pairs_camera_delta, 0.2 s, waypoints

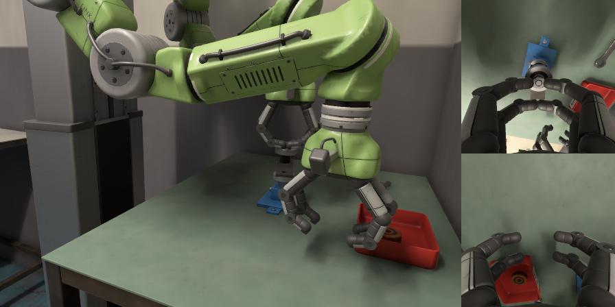R 138 112 434, -3 97 25, -83 -16 54, 46, tips 18 -31 130, 18 31 131, -18 31 131, -18 -31 130. L 109 -8 624, -3 97 24, 99 7 -15, 13, tips 19 15 130, 18 -14 130, -18 -7 128, -18 7 127. Base. Camera 260, 3 -97 -25

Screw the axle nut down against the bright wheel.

R: position x=+0 y=+0 z=+0 rotation rx=+0.0 ry=-0.2 rz=-0.4 grip=-1 thumb thumb_x=+0 thumb_y=+0 thumb_z=+1 index index_x=+0 index_y=+1 index_z=+0 middle middle_x=+0 middle_y=+1 middle_z=+0 ring ring_x=+0 ring_y=+0 ring_z=+0 | L: position x=-14 y=-2 z=+10 rotation rx=-1.7 ry=+50.9 rz=+13.0 grip=-13 thumb thumb_x=+0 thumb_y=-5 thumb_z=-2 index index_x=+0 index_y=+6 index_z=-3 middle middle_x=+0 middle_y=-1 middle_z=+1 ring ring_x=+0 ring_y=+1 ring_z=+1 | base forward=+1 left=+0 turn_left=+0.0
